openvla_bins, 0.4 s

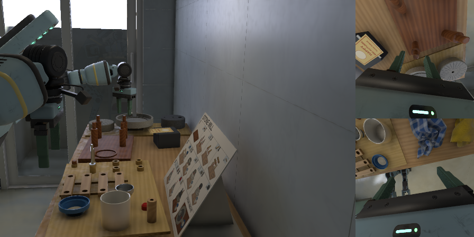R -292 78 805, -3 97 24, 13 24 -96, 110. L -265 -34 1744, -4 97 24, -88 -14 46, 50. Base. Camera 1358, 3 -97 -24

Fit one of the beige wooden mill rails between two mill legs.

128 128 128 128 128 128 255 135 135 68 128 109 124 102 128 128 128
